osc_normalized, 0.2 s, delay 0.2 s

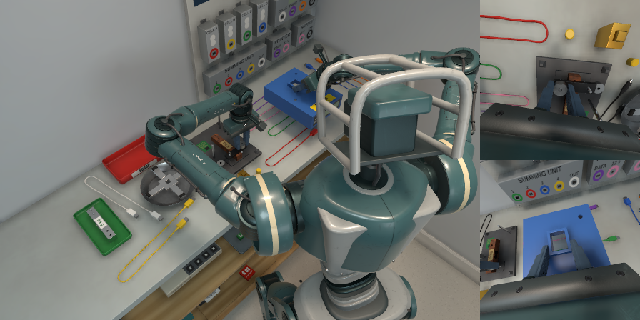R 586 -73 180, 62 34 -71, 49 -87 1, 41. L 476 166 66, -1 0 -100, -38 93 0, 25. Base. Camera -384 358 1003, 64 -14 -76, -23 -97 -2

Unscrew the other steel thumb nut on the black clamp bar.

[0.000, 0.000, 0.000, 0.000, 0.000, 0.000, 0.44, 0.006, 0.001, 0.001, 0.015, -0.001, 0.661, 0.99, 0.000, 0.000, 0.000]
